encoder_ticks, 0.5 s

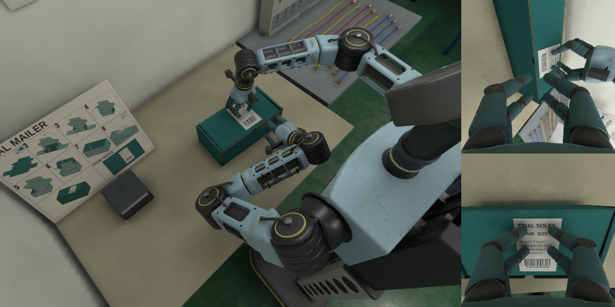R joints 90 13 -96 74 -92 82 -29, 533 -22 925, 8 0 -100, 0 -100 0, 31, tips 19 -24 132, 19 23 132, -19 23 130, -19 -23 131. L joints 48 17 -84 133 -1 -110 -102, 382 -21 961, 78 -11 -61, 61 -9 79, 16, tips 19 16 131, 19 -16 131, -19 -17 131, -19 15 131. Torso joints 692. Base. Camera 74 395 1722, 37 -30 -88, -64 -77 -1
3067,2199,956,2887,997,2979,1721,31,19,-24,132,19,23,132,-19,23,130,-19,-23,131,2599,2237,1096,3561,2037,799,892,16,19,16,131,19,-16,131,-19,-17,131,-19,15,131,692,0,0,2048

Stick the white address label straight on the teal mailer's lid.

3075,2206,958,2904,997,2983,1730,35,18,-25,132,19,26,132,-19,23,131,-19,-23,131,2599,2236,1096,3562,2037,797,892,16,19,16,131,19,-16,131,-19,-16,131,-19,16,130,691,0,0,2048
